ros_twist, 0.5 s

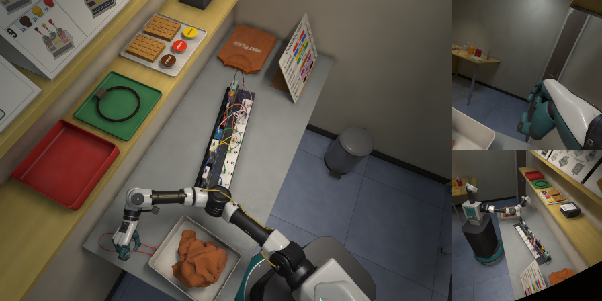R 483 -548 183, 29 54 -79, 78 34 52, 13, tips 18 27 106, 17 67 108, 7 43 74, -10 40 66, -21 39 60. Base. Camera 304 -232 1352, -29 -35 -89, -79 61 2

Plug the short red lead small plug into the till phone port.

twist: {linear: {x: 0.003, y: -0.005, z: -0.004}, angular: {x: 0.01, y: 0.00, z: 0.00}}
gripper: {position: 0.013}
thumb: {thumb_x: 0.000, thumb_y: 0.000, thumb_z: 0.000}
index: {index_x: 0.000, index_y: 0.000, index_z: 0.000}
middle: {middle_x: 0.000, middle_y: 0.000, middle_z: 0.000}
ring: {ring_x: 0.000, ring_y: 0.000, ring_z: 0.000}
little: {little_x: 0.000, little_y: 0.000, little_z: 0.000}
cmd_vel: {linear: {x: 0.000, y: -0.001}, angular: {z: 0.000}}
